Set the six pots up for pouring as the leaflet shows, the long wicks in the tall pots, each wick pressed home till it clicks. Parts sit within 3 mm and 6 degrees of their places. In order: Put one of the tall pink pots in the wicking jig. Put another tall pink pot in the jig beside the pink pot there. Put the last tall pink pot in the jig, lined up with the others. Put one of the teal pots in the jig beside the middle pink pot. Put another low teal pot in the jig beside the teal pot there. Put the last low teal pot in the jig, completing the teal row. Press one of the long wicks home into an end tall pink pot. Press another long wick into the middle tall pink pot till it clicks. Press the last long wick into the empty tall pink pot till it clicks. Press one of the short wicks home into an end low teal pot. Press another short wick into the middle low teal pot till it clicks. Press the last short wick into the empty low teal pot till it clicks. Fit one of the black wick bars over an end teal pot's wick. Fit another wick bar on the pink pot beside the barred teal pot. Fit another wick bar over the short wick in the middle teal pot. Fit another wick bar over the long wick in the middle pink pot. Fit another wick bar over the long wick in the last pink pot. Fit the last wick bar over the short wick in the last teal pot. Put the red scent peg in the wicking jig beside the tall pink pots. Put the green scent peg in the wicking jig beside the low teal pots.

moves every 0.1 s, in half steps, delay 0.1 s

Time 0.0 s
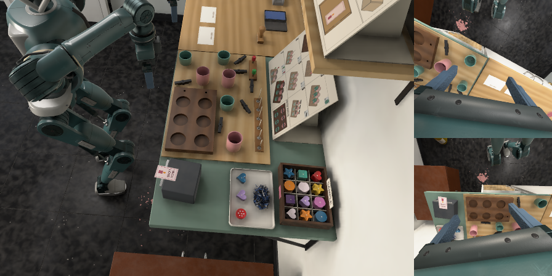C558 R463682421500600500481500598110e404644376 L473699521500600499481501598110e420659574

hold
B501499498
B502496494
B505491487
B507486481
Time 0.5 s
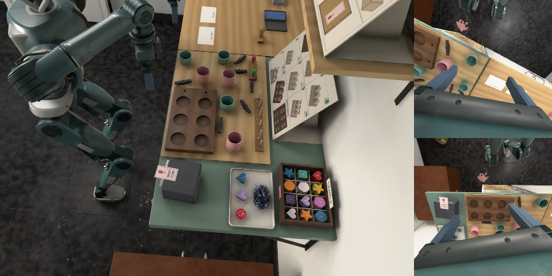C558 R463682419500600500483500598110e404644375 L474699519501600499482501598110e421659572

B509482475
B511478469
B513474464
B514472460
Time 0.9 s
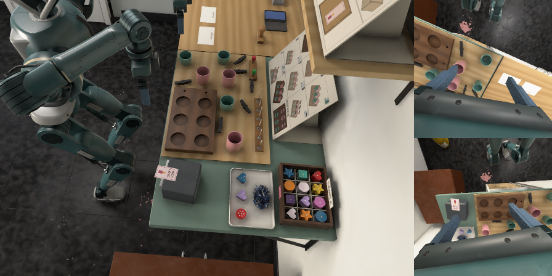C558 R462682403500600500491500600110e401644365 L482699501500600499491501600110e433659561

B516469456
B517467453
B517464450
B517463448
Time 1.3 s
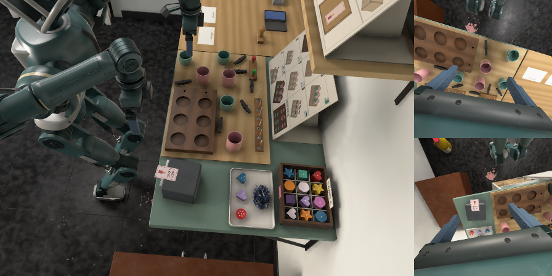C558 R460682376500600500505500600110e394644349 L493699471500600499505501600110e452659538

B518462446
B519462447
B519462447
B518463448
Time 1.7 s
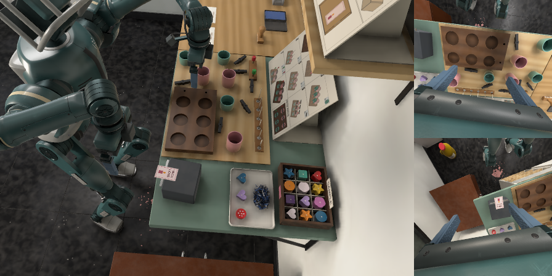C558 R453682349500600500519500598110e382644330 L499699439500600499519501598110e470659507

B517465450
B516467453
B515469456
B514472460
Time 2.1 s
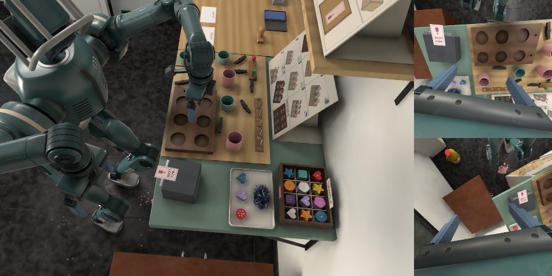C558 R440682319500600500536500593110e368644314 L501699399500600499535501593110e482659475

B512476465
B511480471
B509483476
B507487481
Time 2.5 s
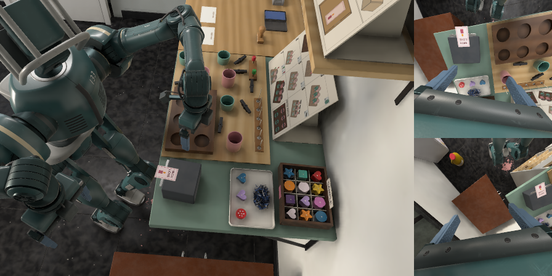C558 R429682303500600500545500589110e357644304 L498699376500600499545501589110e488659452

B504491488
B502496494
hold
hold
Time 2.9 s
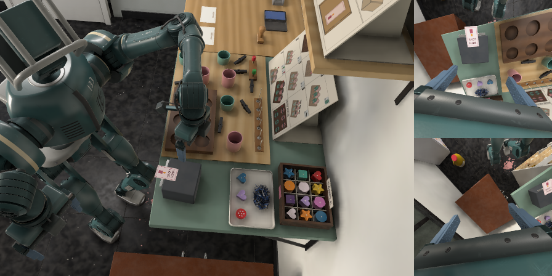C558 R426683298500600500548500588110e352644300 L497699369500600499548501588110e490659443

hold
hold
hold
hold
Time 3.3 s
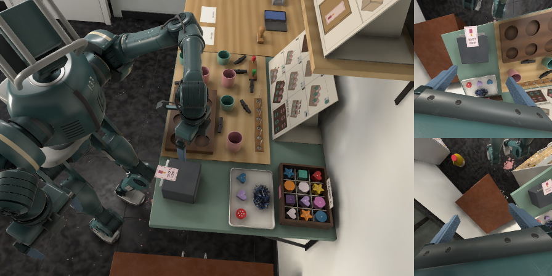C558 R426682298500600500548500588110e352644300 L497699369500600499548501588110e490659443

hold
L502500504
L507502510499498503500
L512506519498496505500
L516510528496496506500e518524531
L520512537495494509500e523534543
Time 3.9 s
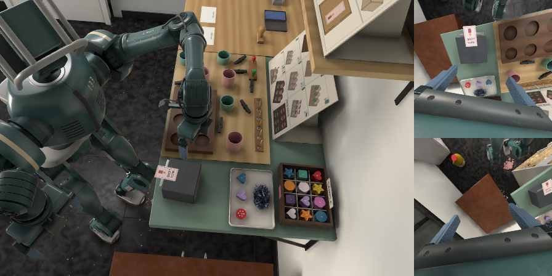C558 R426682298500600500548500588110e352644300 L498700371498600498546502589110e491659445

L525514548494490511500e522538551
L529516557494490511500e520540561
L533520566493488509500e517546571
L535524576493484509500e512550580
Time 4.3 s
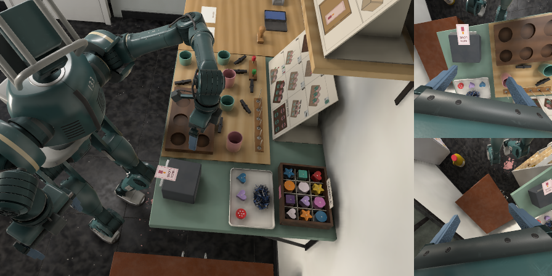C558 R426683298500600500548500588110e352644300 L504703381491599493540510591110e495668457

L535528585493482509500e506554585
L532528595493480509500e498556590
L530530605494478507500e488556594
L528532610498476505500e478552595
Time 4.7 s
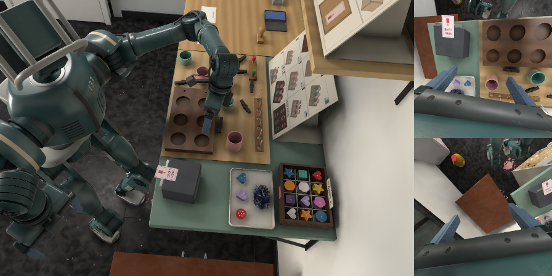C558 R426683298500600500548500588110e352644300 L511709400485598486527518595110e496679476

L522534617500474504500e469550594
L515532620501474502500e458546594
L507528621504474498500e449538589
L500526622507472497500e439530587
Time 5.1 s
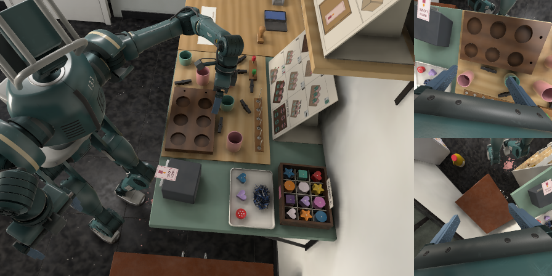C558 R426682298500600500548500588110e352644300 L516715422486597481510520597110e489691497

L494520618509472496500e437518577
L487516612510474498500e436510569
L482512606512476497500
L478506596513478494500
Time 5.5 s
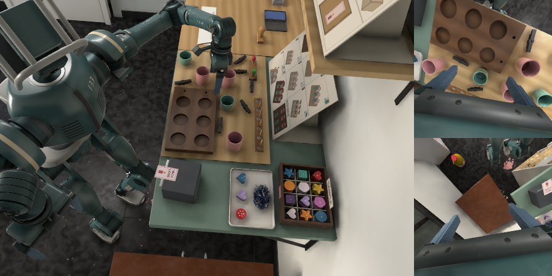C558 R426682298500600500548500588110e352644300 L515721452492598484487515598110e474695514

L478502586515480494500
L478500575514482496500
L479498561512484497500
L482496549512488497500e460490519
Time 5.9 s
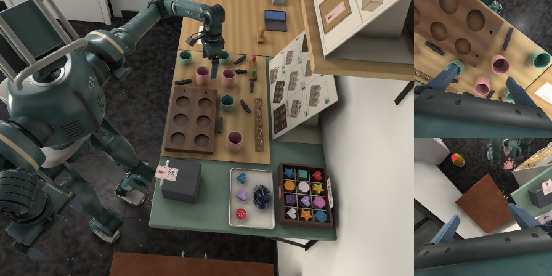C558 R426682298500600500548500588110e352644300 L510722471498600493472506596110e461694524

L486496534508492499500e472486510
L492498521506494499500
L496500511
hold
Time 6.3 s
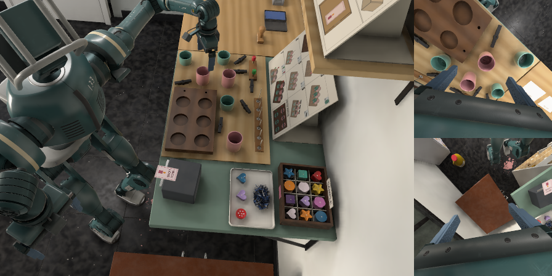C558 R426683298500600500548500588110e352644300 L506721480500600500465500594110e454692527

hold
hold
L498514501500500500462
L497532503
L494550507497500499500
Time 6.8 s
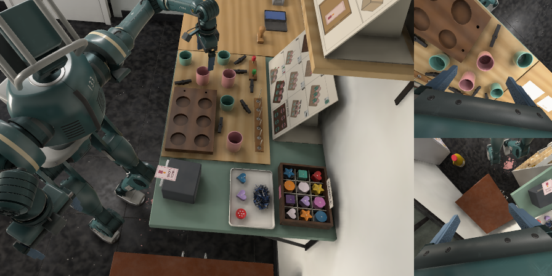C558 R426683298500600500548500588110e352644300 L506722480500600500465500594106e453692528

L495560509
L496550506
L497532503
L499516503
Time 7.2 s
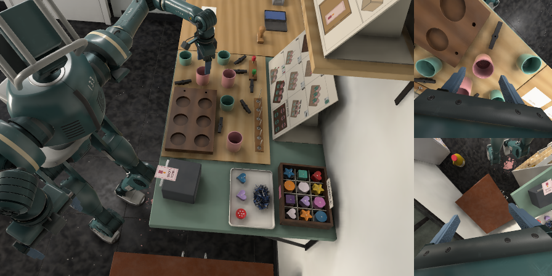C558 R426682298500600500548500588110e352644300 L505734482500600499465501594072e448690529

hold
hold
L499510498
L499522498
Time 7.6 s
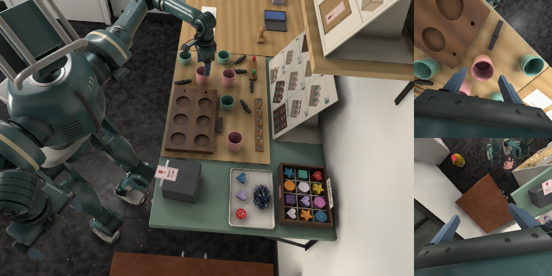C558 R426682298500600500548500588110e352644300 L505736482500600499465501594072e447690530

L500534500
L500540500
L500532500
L500520500
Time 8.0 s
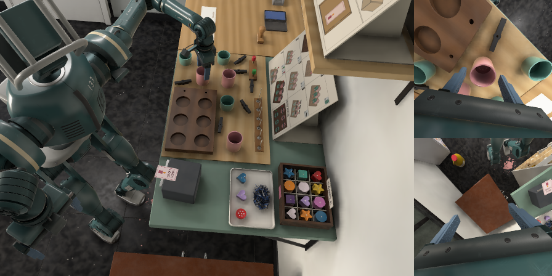C558 R426682298500600500548500588110e352644300 L505743482500600499465501594072e447690530

L500510500
hold
hold
L500500500500498500477
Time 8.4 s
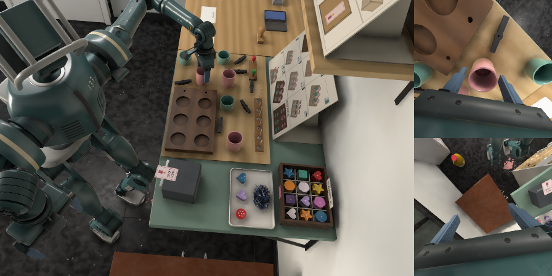C558 R426682298500600500548500588110e352644300 L505745482500600499465501594072e447689530

hold
hold
hold
hold
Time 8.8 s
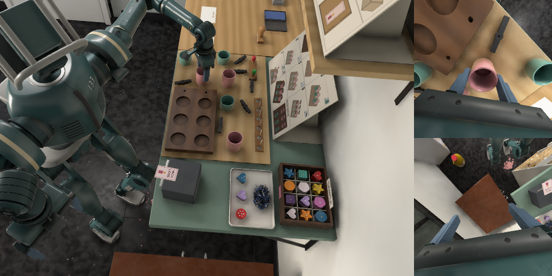C558 R426682298500600500548500588110e352644300 L505745482500600499464501593057e447689530

hold
L500498500
L499486498
L501472493
L502456475
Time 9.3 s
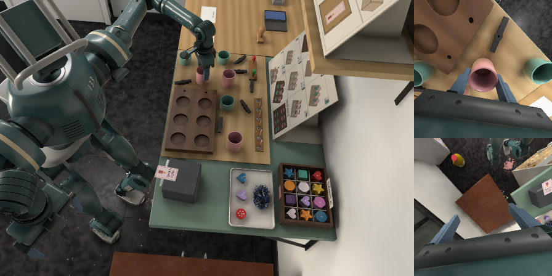C558 R426682298500600500548500588110e352644300 L505743481501600499464501593055e447689530

L504446455
L505454430
L504468413
L505484406499498498500
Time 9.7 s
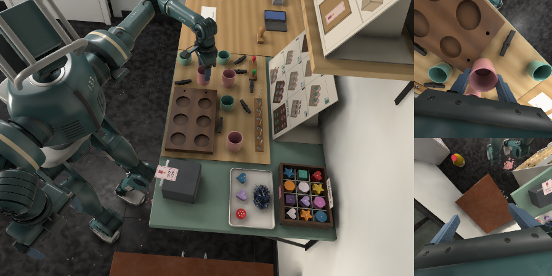C558 R426682298500600500548500588110e352644300 L506733469500600499464501593055e455692527

L505498406
L505510420
L504518437
L501522462e524506481
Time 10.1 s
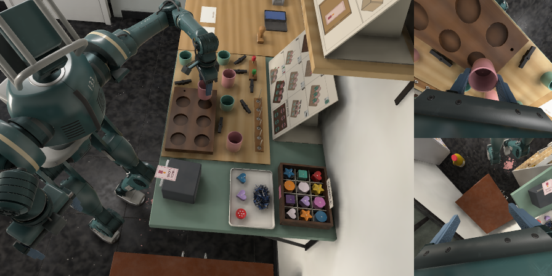C558 R426683298500600500548500588110e352644300 L507733451501600499463501593055e472698517

L501518482
L499510494
hold
hold
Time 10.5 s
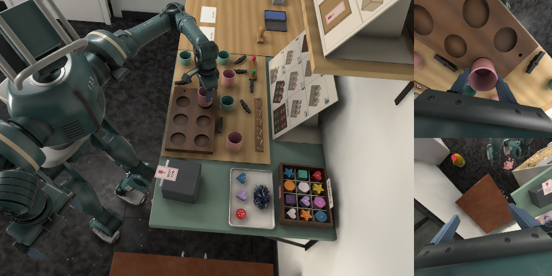C558 R426682298500600500548500588110e352644300 L507737447501600499463501593055e475699514

L500498500
hold
L500504500
L502510499
L502512499
L502510499
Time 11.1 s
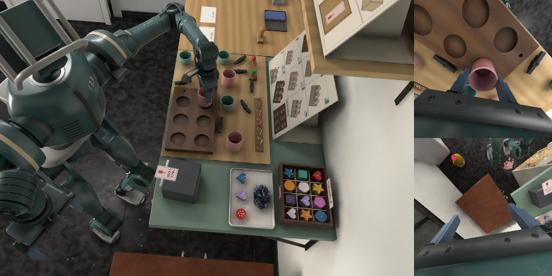C558 R426682298500600500548500588110e352644300 L507738447501600499463501593055e475699514

L501510502
L501510502
L500510500
L500510500
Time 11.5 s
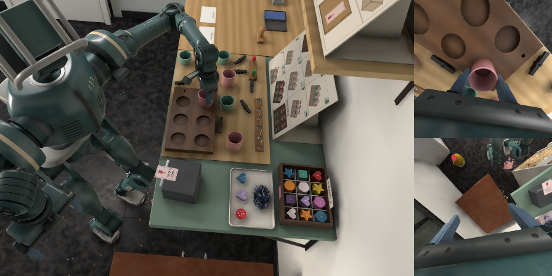C558 R426682298500600500548500588110e352644300 L508740447501600499463501593055e475700514

L500510500
L500506500
hold
hold
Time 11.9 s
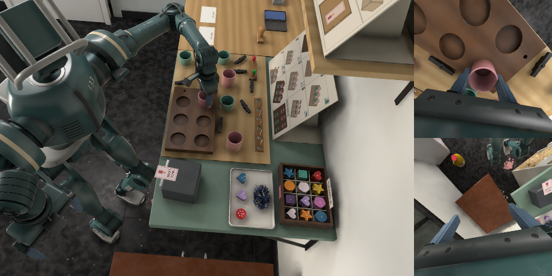C558 R426682298500600500548500588110e352644300 L508742447501600499463501593055e475700514

L500502500500500500515
hold
hold
hold
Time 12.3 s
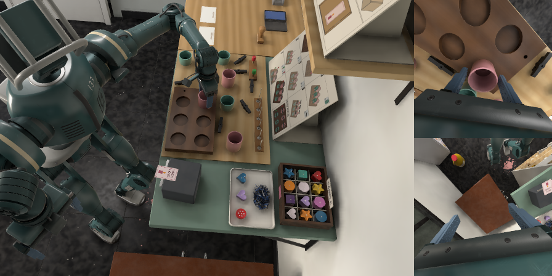C558 R426683298500600500548500588110e352644300 L508743447501600499463501593070e475700514

L500492500
L500480500
L503470503
L508462508
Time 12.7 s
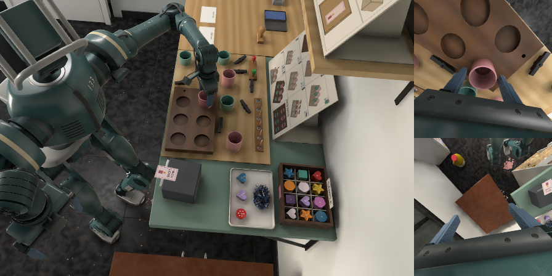C558 R426682298500600500548500588110e352644300 L508740447501600499463501593070e475700514

L519464524500500500503
L536476548
L550486566
L555492572
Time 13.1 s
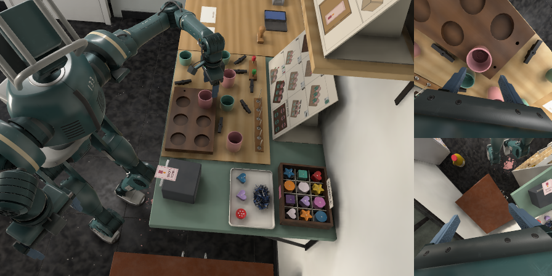C558 R426683298500600500548500588110e352644300 L514733455501600499463502593073e474698515

L558496573
L558502573
L551506567
L544508557500502500500
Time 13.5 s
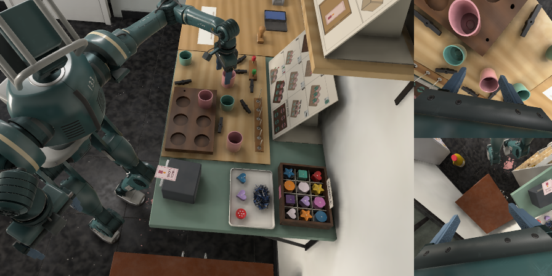C558 R426682298500600500548500588110e352644300 L526733471501600498463502593073e470697518

L533510540
L519512524502500499500
L509510511
L503506503
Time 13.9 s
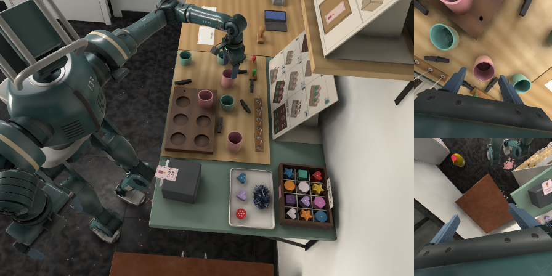C558 R426682298500600500548500588110e352644300 L532735479500600499464501593073e470698518

hold
L500500500
hold
L498506501
L499516503
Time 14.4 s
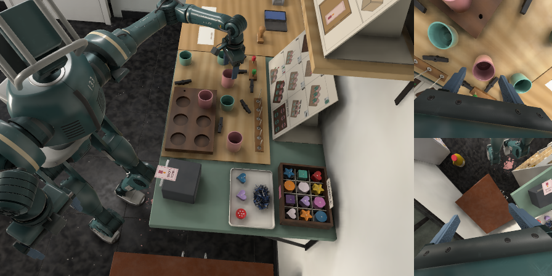C558 R426682298500600500548500588110e352644300 L532735479501600499464501593073e470698518

L499530503
L499540503
L498538501
L500526500
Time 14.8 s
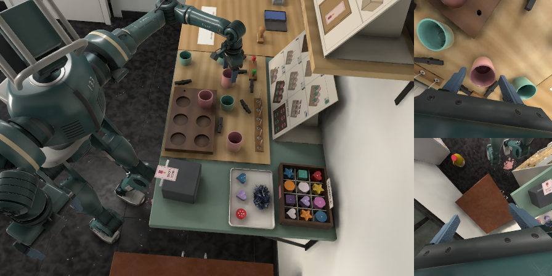C558 R426682298500600500548500588110e352644300 L532741479501600499463501593073e468698519

L500514500
hold
L500502500
L500500500500500500476
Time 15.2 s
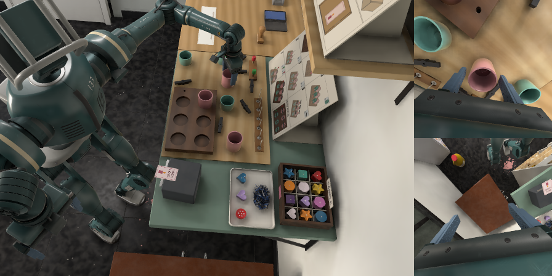C558 R426682298500600500548500588110e352644300 L532745479501600499463501593073e468698520

L500500500
hold
hold
hold
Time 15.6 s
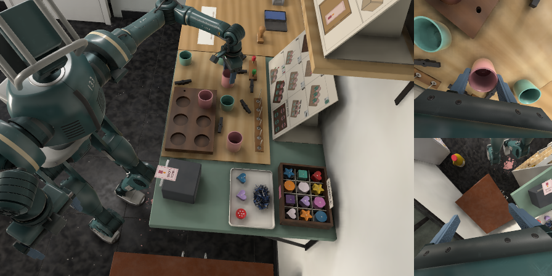C558 R426682298500600500548500588110e352644300 L532745479501600499463501593055e468698520

hold
L500498500
L500484500
L498466496
L492446482
L483430461
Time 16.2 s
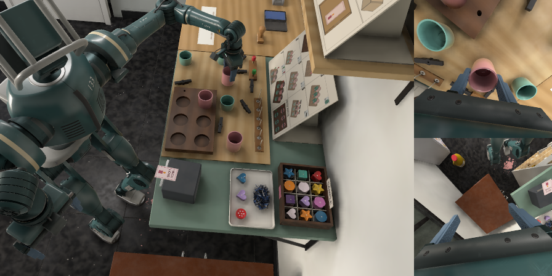C558 R426682298500600500548500588110e352644300 L531740479501600499463501593055e468698519

L473428442
L466436425e531498476
L460448417e537496469
L458458413e540498466
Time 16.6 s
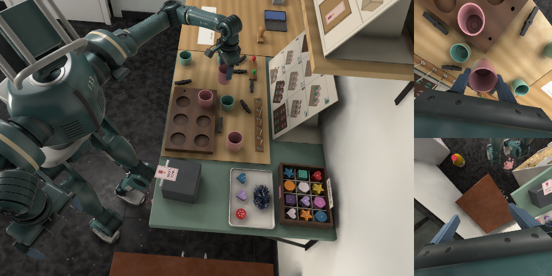C558 R426682298500600500548500588110e352644300 L525725465501600499464501593055e473698515

L457468410e542498460
Re500502500 L455476406e539488455
L454488404e535478455
L454502404e531472456
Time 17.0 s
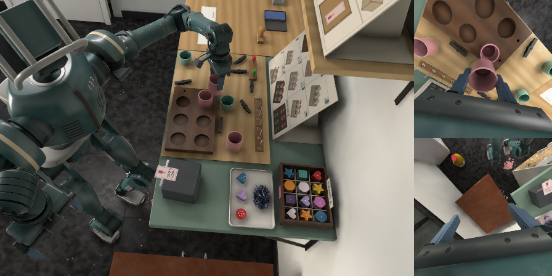C558 R426682298500600500548500588110e352644300 L515719445501600500464501593055e482696507

L458528413
L464550426
L476564454
L487568475
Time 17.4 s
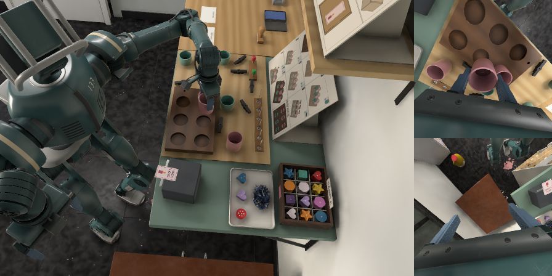C558 R426682298500600500548500588110e353645300 L507726427500600500464500593055e489694497

L496552491
L499534498
L500514500
hold
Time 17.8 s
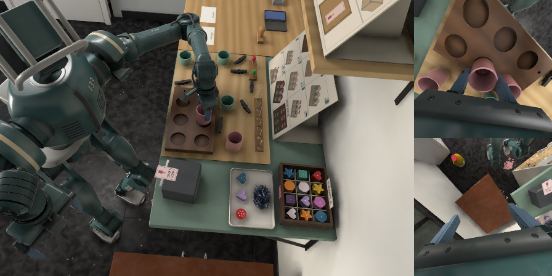C558 R426682298500600500548500588110e353645300 L506736425500600499463501593055e489698497

L500500500
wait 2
L501504502
L501508502
L500512500
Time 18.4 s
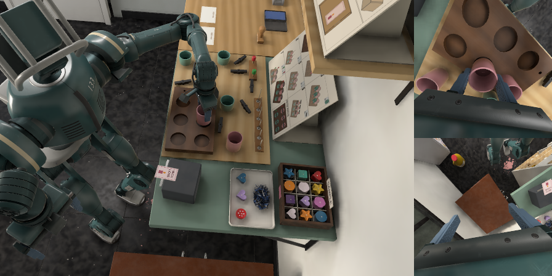C558 R426682298500600500548500588110e353645300 L506737425500600499464501593055e489698497

L500512500
L500510500
L500510500
L500510500
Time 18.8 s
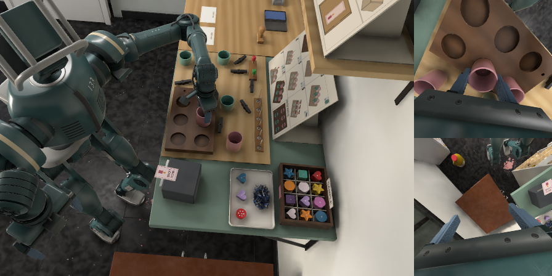C558 R426682298500600500548500588110e353645300 L506740425500600499464501593055e489699497

L500510500
L500510500
L500508500
hold
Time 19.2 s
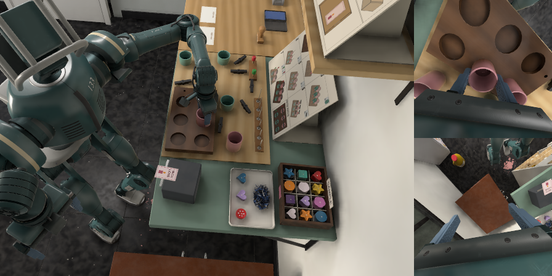C558 R426682298500600500548500588110e353645300 L506742425500600499464501593055e489700498

hold
L500502500500500500515
hold
hold
